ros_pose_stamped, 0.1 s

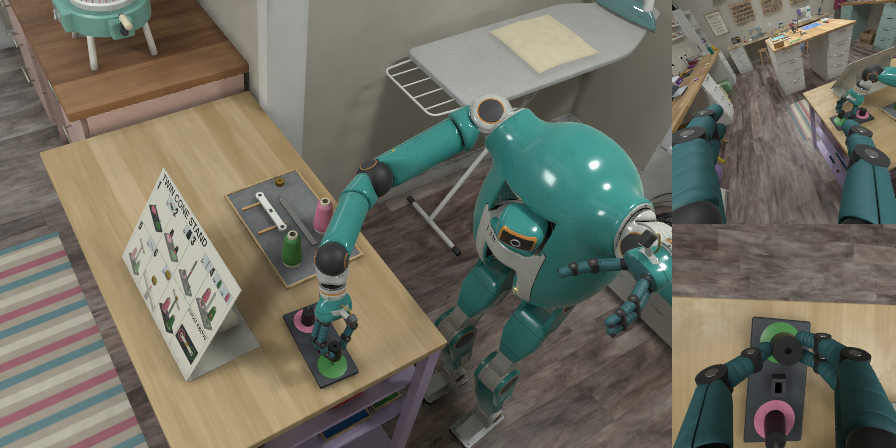R 610 -45 891, 13 36 -93, 99 -2 13, 24, tips 0 -21 144, 12 20 146, -12 21 146. L 355 298 1314, 90 -24 -38, -35 -89 -28, 126, tips 0 75 145, 12 -74 147, -12 -74 147. Base. Camera 1137 537 2207, -43 -51 -75, -81 58 7
right_pose: {position: {x: 0.6097, y: -0.0454, z: 0.8909}, orientation: {x: -0.691, y: -0.696, z: -0.176, w: 0.081}}
right_gripper: {position: 0.0244}
right_thumb: {thumb_x: 0.0000, thumb_y: -0.0207, thumb_z: 0.1444}
right_index: {index_x: 0.0115, index_y: 0.0202, index_z: 0.1460}
right_middle: {middle_x: -0.0115, middle_y: 0.0214, middle_z: 0.1459}
left_pose: {position: {x: 0.3550, y: 0.2977, z: 1.3136}, orientation: {x: -0.796, y: 0.232, z: -0.558, w: 0.014}}
left_gripper: {position: 0.1261}
left_thumb: {thumb_x: 0.0000, thumb_y: 0.0751, thumb_z: 0.1454}
left_index: {index_x: 0.0115, index_y: -0.0741, index_z: 0.1465}
left_middle: {middle_x: -0.0115, middle_y: -0.0741, middle_z: 0.1465}
base: {forward: 0.0000, left: 0.0000, turn_left: 0.000}

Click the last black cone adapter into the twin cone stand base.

right_pose: {position: {x: 0.6097, y: -0.0454, z: 0.8761}, orientation: {x: -0.691, y: -0.696, z: -0.176, w: 0.081}}
right_gripper: {position: 0.0099}
right_thumb: {thumb_x: 0.0000, thumb_y: -0.0025, thumb_z: 0.1373}
right_index: {index_x: 0.0115, index_y: 0.0062, index_z: 0.1414}
right_middle: {middle_x: -0.0115, middle_y: 0.0057, middle_z: 0.1408}
left_pose: {position: {x: 0.3552, y: 0.2977, z: 1.3137}, orientation: {x: -0.796, y: 0.232, z: -0.558, w: 0.014}}
base: {forward: 0.0000, left: 0.0002, turn_left: 0.000}
